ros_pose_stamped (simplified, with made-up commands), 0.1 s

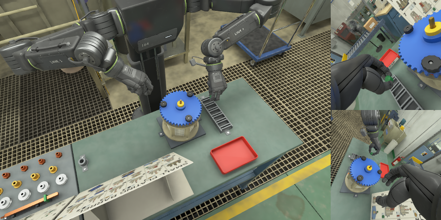R 410 -197 333, -3 0 -100, 54 84 -2, 34, tips 13 16 104, 20 63 105, 6 62 105, -8 34 55, -18 33 50. L 451 90 172, 0 0 -100, -98 22 0, 8, tips 13 -28 104, 20 -50 105, 5 -49 105, -8 -36 47, -18 -35 43. Base. Camera 837 -281 824, -53 21 -82, 44 90 -6
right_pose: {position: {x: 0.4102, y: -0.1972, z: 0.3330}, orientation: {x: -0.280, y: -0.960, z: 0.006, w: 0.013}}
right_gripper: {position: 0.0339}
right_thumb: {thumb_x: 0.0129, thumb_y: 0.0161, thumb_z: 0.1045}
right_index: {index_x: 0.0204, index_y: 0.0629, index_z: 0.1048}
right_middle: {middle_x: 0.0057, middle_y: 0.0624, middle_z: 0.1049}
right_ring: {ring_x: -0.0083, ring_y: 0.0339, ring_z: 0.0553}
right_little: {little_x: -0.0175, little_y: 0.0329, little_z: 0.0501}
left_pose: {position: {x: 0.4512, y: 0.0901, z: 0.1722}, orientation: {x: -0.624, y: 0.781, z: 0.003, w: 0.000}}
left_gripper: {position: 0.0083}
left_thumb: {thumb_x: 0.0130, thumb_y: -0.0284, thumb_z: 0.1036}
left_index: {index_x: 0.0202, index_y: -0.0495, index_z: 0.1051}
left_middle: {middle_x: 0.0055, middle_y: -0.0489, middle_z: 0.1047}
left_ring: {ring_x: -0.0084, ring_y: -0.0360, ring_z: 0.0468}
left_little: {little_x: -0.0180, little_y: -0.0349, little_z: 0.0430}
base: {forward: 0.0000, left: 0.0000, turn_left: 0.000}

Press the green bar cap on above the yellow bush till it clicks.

right_pose: {position: {x: 0.4101, y: -0.1970, z: 0.3332}, orientation: {x: -0.280, y: -0.960, z: 0.006, w: 0.012}}
right_gripper: {position: 0.0340}
right_thumb: {thumb_x: 0.0128, thumb_y: 0.0162, thumb_z: 0.1045}
right_little: {little_x: -0.0173, little_y: 0.0329, little_z: 0.0503}
left_pose: {position: {x: 0.4423, y: 0.0311, z: 0.2226}, orientation: {x: -0.623, y: 0.782, z: 0.003, w: -0.001}}
left_gripper: {position: 0.0000}
left_thumb: {thumb_x: 0.0127, thumb_y: -0.0360, thumb_z: 0.1019}
left_index: {index_x: 0.0196, index_y: -0.0458, index_z: 0.1034}
left_middle: {middle_x: 0.0053, middle_y: -0.0451, middle_z: 0.1032}
left_ring: {ring_x: -0.0086, ring_y: -0.0358, ring_z: 0.0468}
left_little: {little_x: -0.0177, little_y: -0.0349, little_z: 0.0430}
base: {forward: -0.0001, left: 0.0002, turn_left: 0.000}
